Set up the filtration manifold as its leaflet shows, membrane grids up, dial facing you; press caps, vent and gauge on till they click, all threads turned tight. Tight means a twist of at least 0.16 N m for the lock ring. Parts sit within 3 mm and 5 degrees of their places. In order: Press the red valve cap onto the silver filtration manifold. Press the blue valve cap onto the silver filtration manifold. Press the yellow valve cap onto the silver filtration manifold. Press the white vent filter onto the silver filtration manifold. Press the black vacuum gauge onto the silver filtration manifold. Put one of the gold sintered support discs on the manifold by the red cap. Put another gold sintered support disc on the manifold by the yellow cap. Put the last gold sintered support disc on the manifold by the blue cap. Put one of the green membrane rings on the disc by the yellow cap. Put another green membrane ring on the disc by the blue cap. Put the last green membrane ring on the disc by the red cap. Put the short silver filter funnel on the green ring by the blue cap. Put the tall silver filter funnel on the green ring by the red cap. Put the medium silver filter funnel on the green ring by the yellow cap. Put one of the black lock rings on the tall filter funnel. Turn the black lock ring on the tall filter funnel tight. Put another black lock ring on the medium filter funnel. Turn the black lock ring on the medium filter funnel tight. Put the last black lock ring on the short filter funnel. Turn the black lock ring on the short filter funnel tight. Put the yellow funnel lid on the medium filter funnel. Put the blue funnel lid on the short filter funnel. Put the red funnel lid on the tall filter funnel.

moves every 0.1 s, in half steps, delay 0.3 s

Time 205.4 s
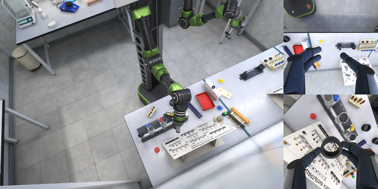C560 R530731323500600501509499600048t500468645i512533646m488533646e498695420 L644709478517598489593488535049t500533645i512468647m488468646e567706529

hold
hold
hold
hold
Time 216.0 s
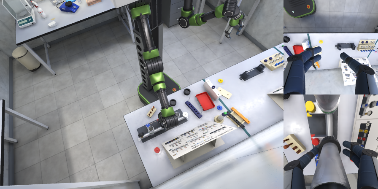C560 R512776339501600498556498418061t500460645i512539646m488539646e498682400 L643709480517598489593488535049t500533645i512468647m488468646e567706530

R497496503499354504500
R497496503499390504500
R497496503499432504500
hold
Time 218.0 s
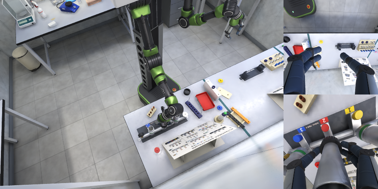C560 R512776339501600499599499511049t500466645i512533646m488532646e497694418 L643709480517598489593488535049t500533645i512468647m488468646e567706530

R500498502502652500500
R500498502502652500500
R502498502502652500500
R502498502500652498500
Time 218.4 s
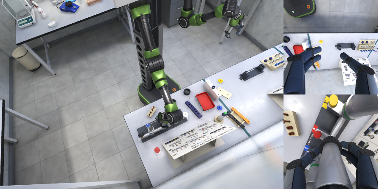C560 R511776339501600498581498441048t500466645i512532646m488531646e499686405 L643709480517598489593488535049t500533645i512468647m488468646e567706530

R502498502500652498500
R502498500498652498500
R502498500500652498500
R502498500498652498500
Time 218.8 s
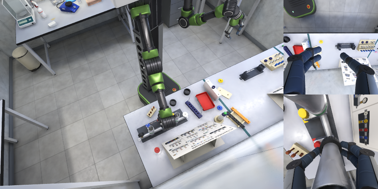C560 R511776340499600498513499401048t500466645i512532646m488531646e496681398 L643709480517598489593488535049t500533645i512468647m488468646e567706530

R502498498498652498500
R502498498498652498500
R502498498498652498500
R502498498497652497500
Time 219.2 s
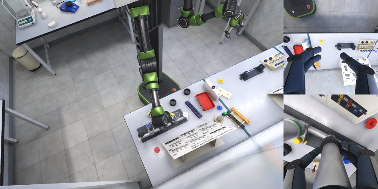C560 R511776340497600499438498421048t500466645i512532646m488531646e489688406 L643709480517598489593488535049t500533645i512468647m488468646e567706530

R502498498497652497500
R500498498496652499500
R500498498496650499500
R500498498496644499500
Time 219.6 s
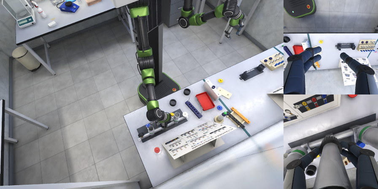C560 R512777340497600502401498490048t500467645i512532646m488531646e485697420 L643709480517598489593488535049t500533645i512468647m488468646e567706530

R500498498494636499500
R500496498494606499500
R500496498494568499500
hold
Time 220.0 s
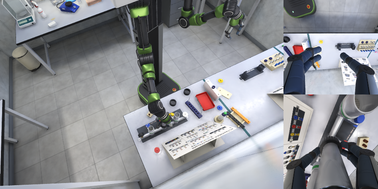C560 R512777340498600503424497564048t500467645i512532646m488531646e485702433 L643709480517598489593488535049t500533645i512468647m488468646e567706529

hold
hold
hold
Rt500512497m500490498
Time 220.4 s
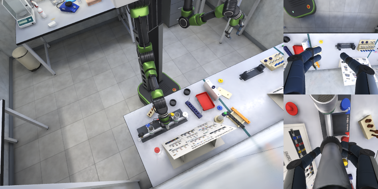C560 R512777340500600501460499592048t500467645i512533646m488532646e486703438 L643709480517598489593488535049t500533645i512468647m488468646e567706530

Rt500506499i500495499m500495499
R498498500500498500500t500499500i500500501m500501500
Rt500498500i500502500m500502500
R498498500500494500500t500497500i500502500m500502500
R498498502500474500500t500496500i500503500m500503500
R500498502500450500500t500495500i500504500m500505500
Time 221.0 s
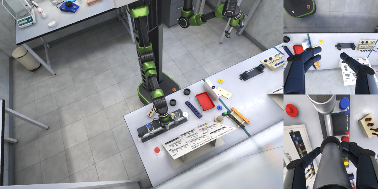C560 R512777339500600501462499592049t500467645i512534646m488533646e486703438 L643709480517598489593488535049t500533645i512468647m488468646e567706530

R499498504502416500500i500503500m500505500
R499498504500388498500m500503501
R500498502500368498500m500501500
R500498500498356498500t500499501
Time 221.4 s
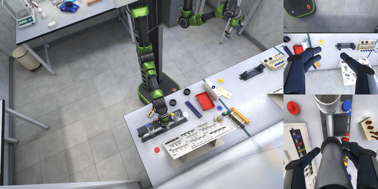C560 R512776339499600501453499588057t500463645i512537647m488536646e486703437 L643709480517598489593488535049t500533645i512468647m488468646e567706530

R502498498498350498500
R502496500498350498500
R502496500500350498500
R500496502502350498500
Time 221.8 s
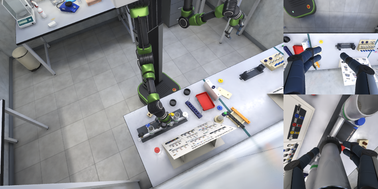C560 R512777340498600501410497543061t500461645i512539647m488539647e485701430 L643709480517598489593488535049t500533645i512468647m488468646e567706530

R500496502502350498500
R499496504502350498500
R499496504502350498500
R501496504502350500500
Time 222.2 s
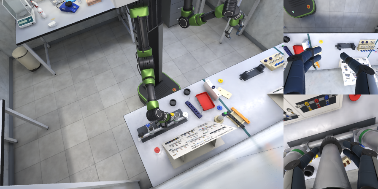C560 R512777339498600499406497465062t500460646i512539647m488539646e486695416 L643709480517598489593488535049t500533645i512468647m488468646e567706530

R501494504502350500500
R501494504502350500500
R499494504502350500500
R499496504502350500500
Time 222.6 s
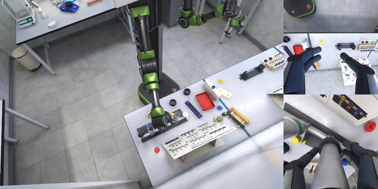C560 R511777339499600498460498408062t500460646i512539647m488539646e491685402 L643709480517598489593488535049t500533645i512468647m488468646e567706530

R499496504502350502500
R499496504502350502500
R499496504500350502500
R499496504500350502500
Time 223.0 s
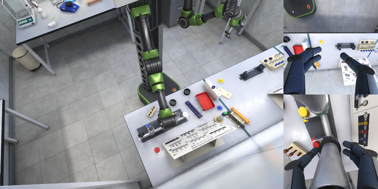C560 R511777339501600498538498407062t500460646i512539647m488539646e497681399 L643709480517598489593488535049t500533645i512468647m488468646e567706530

R499498504500350502500
R499498504499354504500
R497496503499390504500
R497496503499432504500
